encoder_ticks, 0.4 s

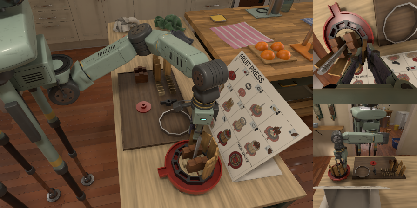R joints -1 112 82 87 69 99 119, 599 -381 143, 0 0 -100, 47 88 0, 11. Torso joints 618. Base. Camera 301 -699 702, 30 64 -71, 91 -42 0
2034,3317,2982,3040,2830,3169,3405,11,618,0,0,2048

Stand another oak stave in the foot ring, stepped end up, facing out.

2033,3317,2982,3041,2830,3168,3405,23,618,0,0,2048
